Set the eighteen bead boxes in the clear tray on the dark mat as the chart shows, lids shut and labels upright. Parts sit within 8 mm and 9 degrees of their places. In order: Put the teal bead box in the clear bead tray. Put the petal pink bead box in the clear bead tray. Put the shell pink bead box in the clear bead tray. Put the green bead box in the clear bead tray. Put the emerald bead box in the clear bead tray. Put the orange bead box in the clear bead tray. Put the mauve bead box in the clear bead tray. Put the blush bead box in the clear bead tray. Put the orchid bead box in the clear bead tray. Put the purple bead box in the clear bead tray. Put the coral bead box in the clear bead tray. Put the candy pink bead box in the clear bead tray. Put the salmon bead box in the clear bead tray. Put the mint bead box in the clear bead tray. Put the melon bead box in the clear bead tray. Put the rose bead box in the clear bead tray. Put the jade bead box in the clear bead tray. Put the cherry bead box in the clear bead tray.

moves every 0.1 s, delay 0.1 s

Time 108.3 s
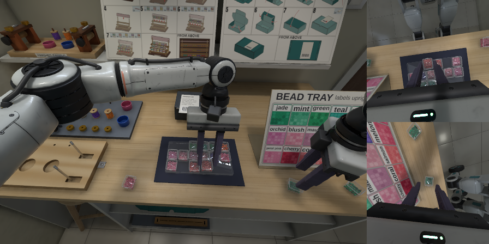C546 R583605302500600500456500410051e636529250 L519606313499595469400500503034e450536306

hold
hold
hold
hold
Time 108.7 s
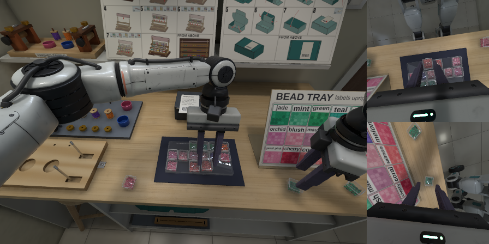C546 R583605302500600500456500410051e636529250 L519606313499595469400500503034e450536306

hold
hold
hold
hold
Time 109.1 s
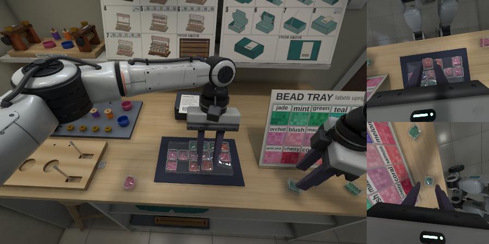C546 R583605302500600500456500410051e636529250 L519606313499595469400500503034e450536306

hold
hold
hold
hold
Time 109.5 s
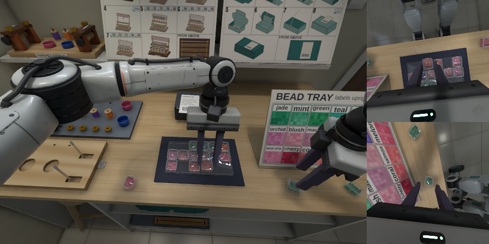C546 R583605302500600500456500410051e636529250 L519606313499595469400500503034e450536306

hold
hold
hold
hold
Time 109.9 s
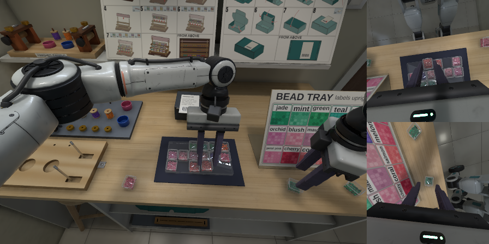C546 R583605302500600500456500410051e636529250 L519606313499595469400500503034e450536306

hold
hold
hold
R501507498500498500500 L501505501
